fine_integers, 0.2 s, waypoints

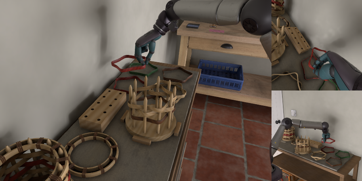R 661 -174 149, -1 0 -100, 90 44 -1, 0, tips 15 42 124, 24 53 125, 7 54 126, -10 41 57, -21 41 52. Base. Camera 390 637 525, 31 -80 -52, -93 -36 1
66057,-17365,14914,-16651,-26558,75,0,1517,4225,12406,2416,5324,12487,668,5354,12550,-964,4094,5723,-2145,4057,5218,0,0,0

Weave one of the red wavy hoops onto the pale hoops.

65204,-15455,19732,-17562,-25951,78,0,2100,8088,10131,1892,3455,11504,423,3348,11344,-1064,4194,5623,-2109,4070,5197,8,-4,2
